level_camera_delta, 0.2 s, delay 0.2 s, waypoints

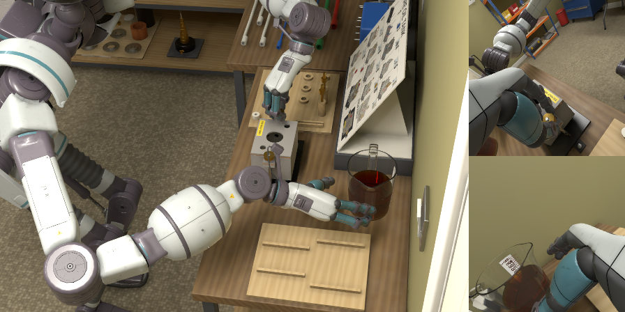R 180 1296 1171, 70 50 52, 60 0 -80, 116, tips 22 -11 153, 30 126 155, 6 126 154. L 32 1256 1464, -1 100 -1, 57 1 82, 13, tips 29 -42 153, 34 -79 155, 7 -72 153. Base. Camera 2238, -5 70 72, 100 7 0

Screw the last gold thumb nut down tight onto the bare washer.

R500501499500499500501t500500500i500501500m500500500 L498500499501501501499t500500499i500499500m500500499 B500500500
